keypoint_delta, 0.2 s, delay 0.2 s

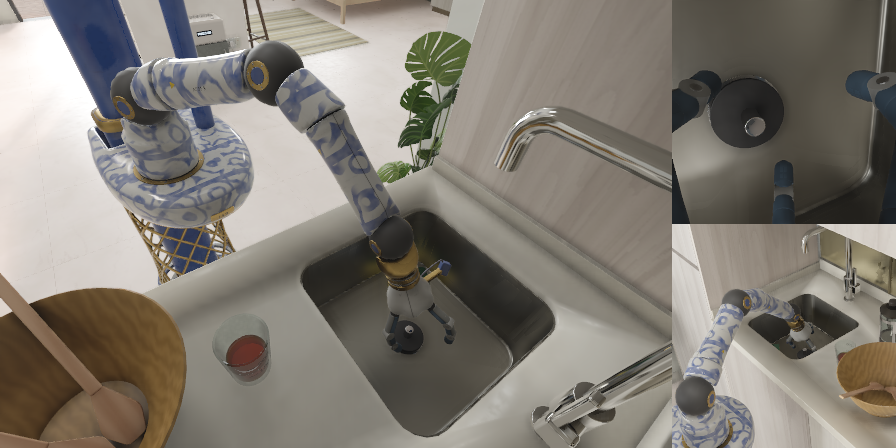R 194 648 324, 35 91 -20, -5 -20 -98, 100, tips 0 -58 147, 50 29 147, -50 29 147. Camera 710, 2 72 69, 100 -3 0

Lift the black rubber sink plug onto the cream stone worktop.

R501504501500501503500499495t500500500i501500500m499500500
